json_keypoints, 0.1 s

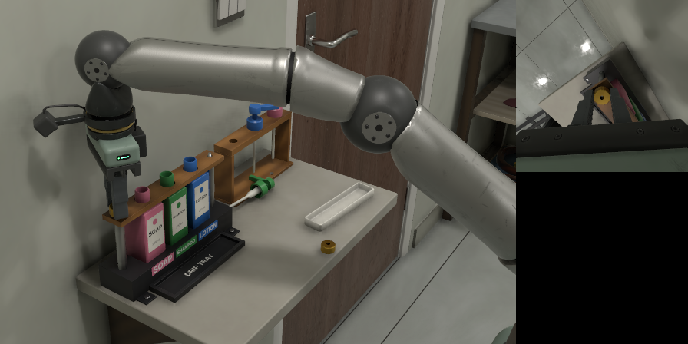R 632 285 155, 0 0 -100, 86 -51 0, 24. Camera -46 937 742, 48 -72 -50, -83 -56 2
{"arm": {"points": [631.4, 285.2, 274.6, 613.2, 296.3, 154.5, 650.8, 274.2, 154.7]}}

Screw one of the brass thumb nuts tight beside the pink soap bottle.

{"arm": {"points": [631.5, 285.0, 274.6, 603.4, 291.8, 154.5, 660.6, 278.6, 154.7]}}
